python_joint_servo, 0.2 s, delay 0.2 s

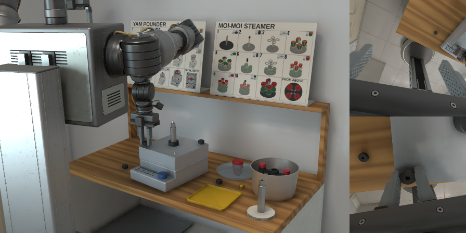R joints 95 1 -125 97 -54 1 12, 469 -49 145, 0 0 -100, -13 -99 0, 23. L joints 143 16 -139 71 -85 56 125, 559 297 590, 0 0 -100, 0 -100 0, 110. Torso joints 924. Camera -965 -808 703, 88 39 -27, 39 -92 -3
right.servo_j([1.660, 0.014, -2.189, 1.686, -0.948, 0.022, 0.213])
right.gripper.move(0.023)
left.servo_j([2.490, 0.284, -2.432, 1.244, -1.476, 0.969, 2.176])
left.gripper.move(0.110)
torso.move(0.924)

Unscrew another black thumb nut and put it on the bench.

right.servo_j([1.687, -0.010, -2.248, 1.689, -0.884, 0.041, -0.719])
right.gripper.move(0.000)
left.servo_j([2.488, 0.289, -2.427, 1.252, -1.471, 0.962, 2.185])
torso.move(0.927)
